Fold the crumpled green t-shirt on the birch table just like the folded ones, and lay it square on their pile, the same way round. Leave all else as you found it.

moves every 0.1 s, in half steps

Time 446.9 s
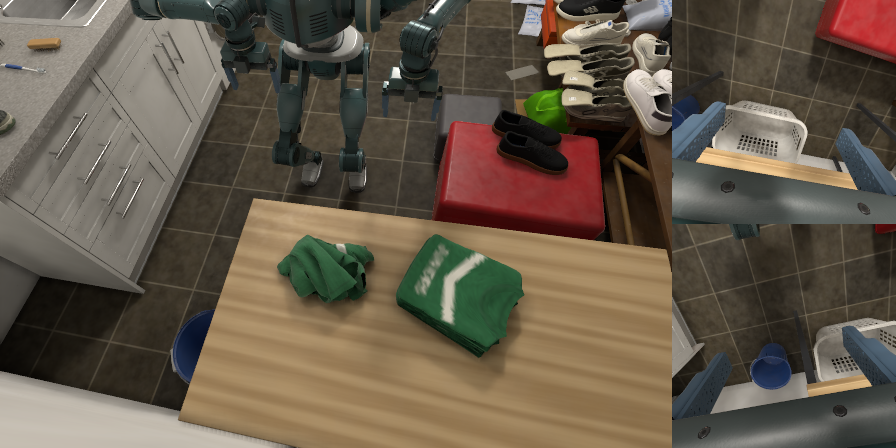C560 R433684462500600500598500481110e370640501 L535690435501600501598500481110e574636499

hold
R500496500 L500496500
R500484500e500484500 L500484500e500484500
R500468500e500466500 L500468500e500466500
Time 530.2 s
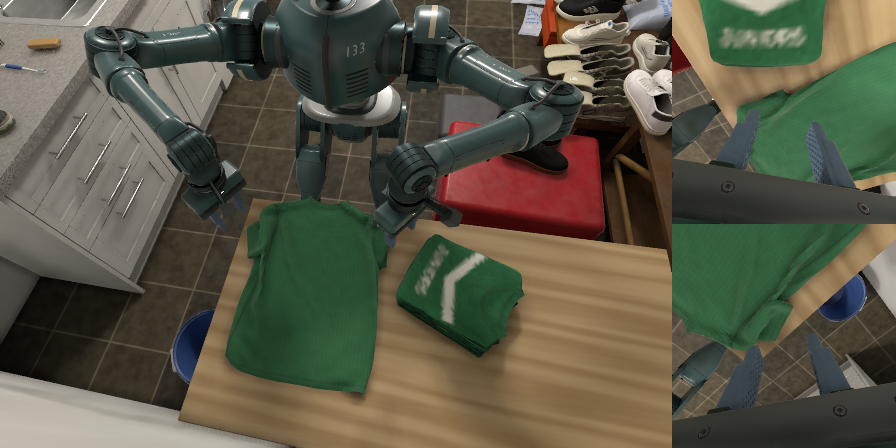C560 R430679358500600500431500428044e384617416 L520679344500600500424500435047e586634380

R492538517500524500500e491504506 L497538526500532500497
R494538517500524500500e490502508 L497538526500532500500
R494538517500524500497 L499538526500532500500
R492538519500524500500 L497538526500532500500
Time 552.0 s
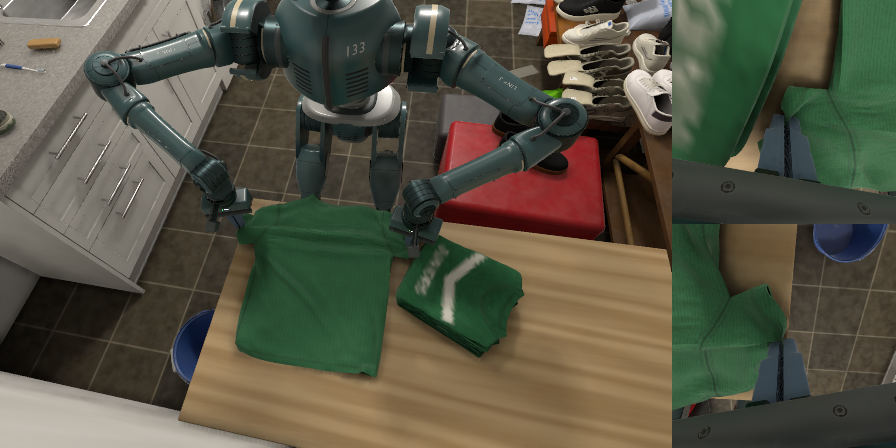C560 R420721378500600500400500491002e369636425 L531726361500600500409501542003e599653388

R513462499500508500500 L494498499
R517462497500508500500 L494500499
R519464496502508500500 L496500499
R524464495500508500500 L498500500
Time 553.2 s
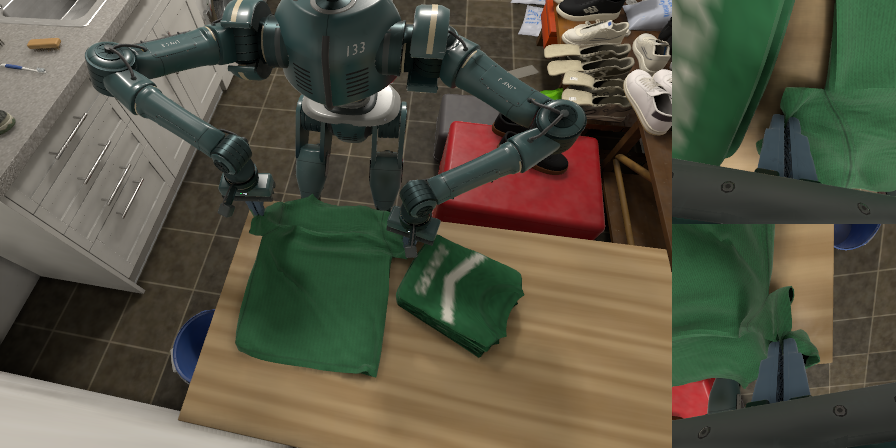C560 R439701374499600500400499509002e381624415 L530726361501600500409501542003e598653387

R547488491500508498500
R549492492500508500500
R549496492500508500500
R549500492500508500500
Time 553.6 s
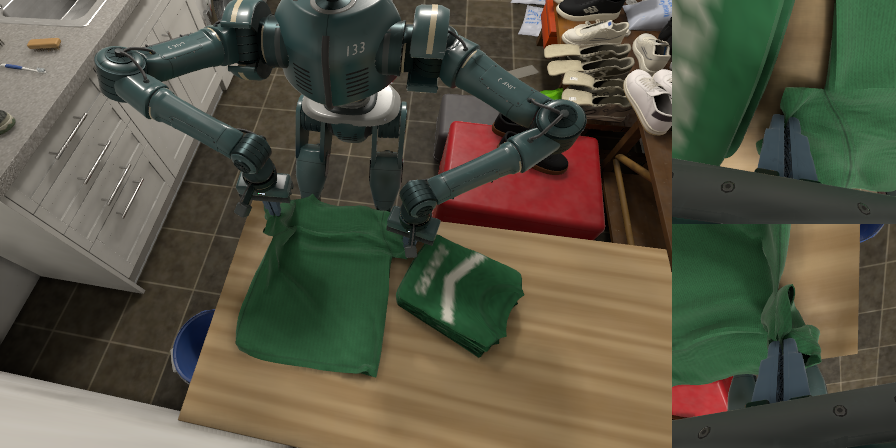C560 R450699372500600500401500515002e388623409 L530726361501600500409501542003e598653387

R549502490500508500500
R549506490500508500500
R549508492500508498500
R547512491498508498500
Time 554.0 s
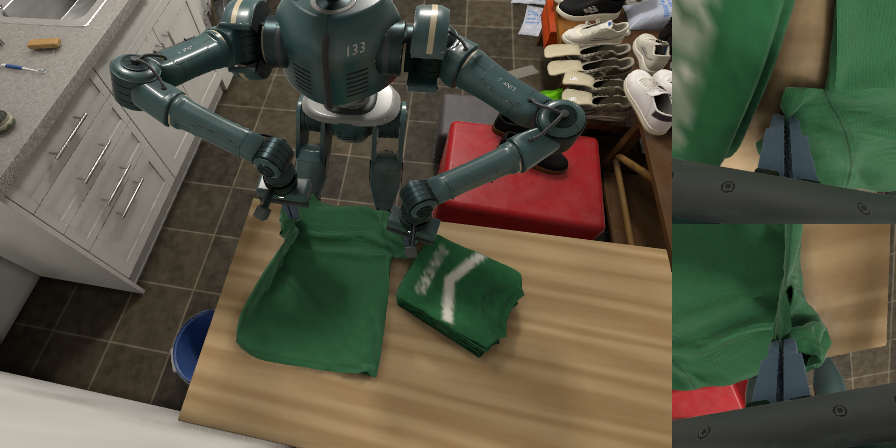C560 R461700370500600501402500521002e397623402 L530726361501600500409501542003e598653387

R544516493498508500500
R542518492500508500500
R540520492500508500500
R538524494500508500500
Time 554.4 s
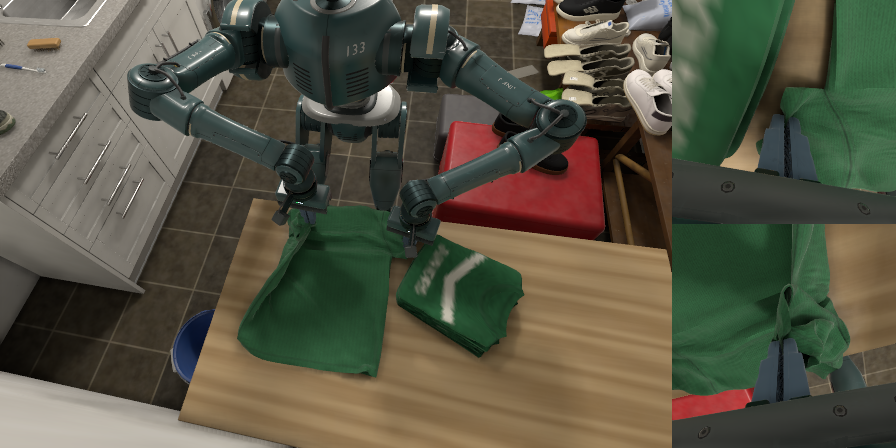C560 R471704368500600500404500527002e406625397 L530726361501600500409501542003e598653387

R536526493500508500500
R534528495500508500500
R529530496500508500500e533510486
R524532495500508500500
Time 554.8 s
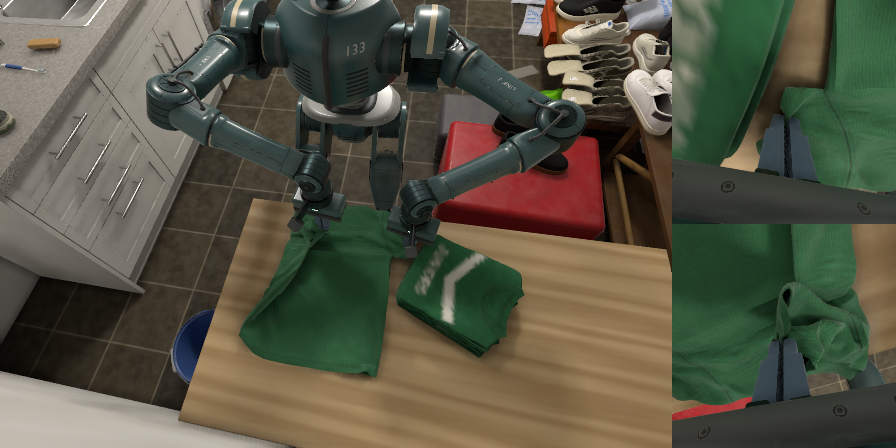C560 R478710367499600501406499533002e414628394 L530726361501600500409501542003e598653387

R522534494500508498500
R517536495498508500500
R513536497498508500500
R508536500500508500500
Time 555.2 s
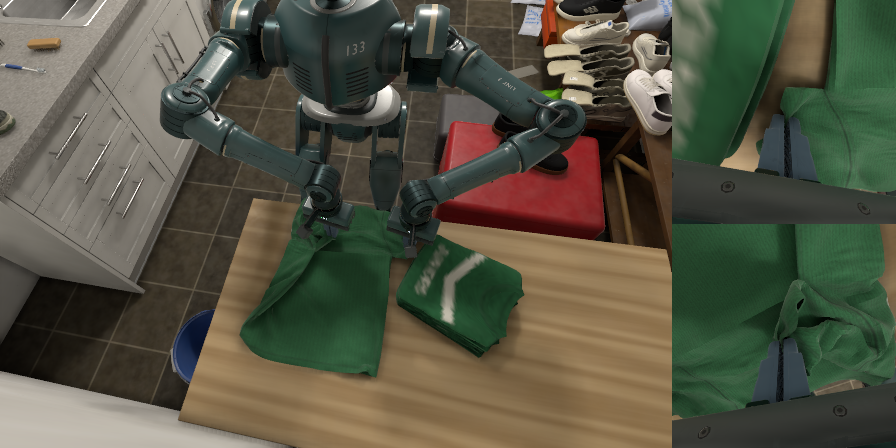C560 R482718366500600500408500538002e418633392 L530726361501600500409501542003e598653387

R504534499500508500500
R502522498
hold
R500500500
hold
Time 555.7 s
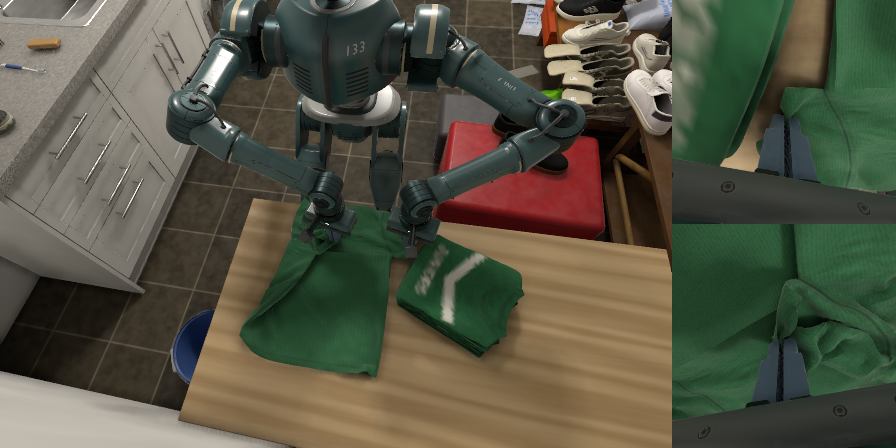C560 R482723366500600500409500541002e420636391 L530726361501600500409501542003e598653387

hold
R504502501
R506506499
R509508498
R509508498500500500510
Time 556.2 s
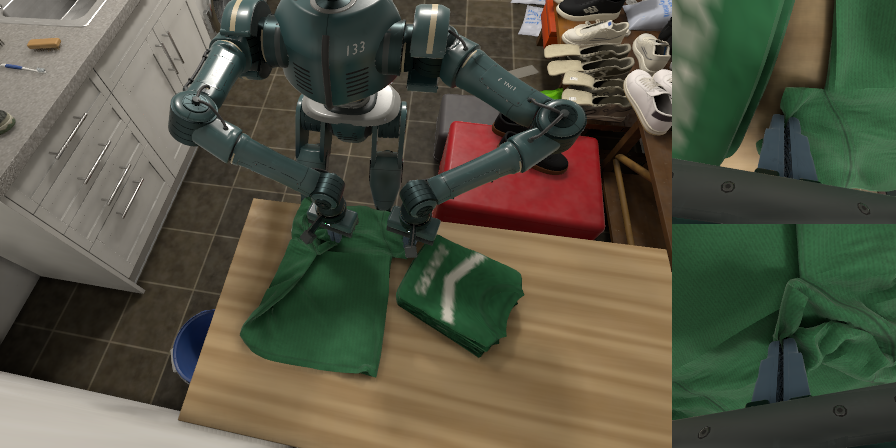C560 R484724366500600500409500542002e421636390 L530726361501600500409501542003e598653387

R509506498500500500507
R509504498500500500513
R508502500
R511502498500500500517
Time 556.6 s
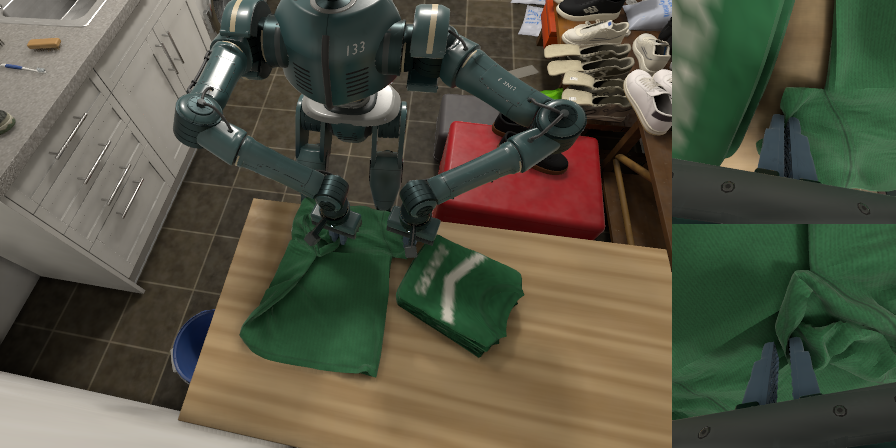C560 R485725365500600500409500541017e423637390 L530726361501600500409501542003e598653387

R511502498
R511500498500500500503
R515500499
R521498498
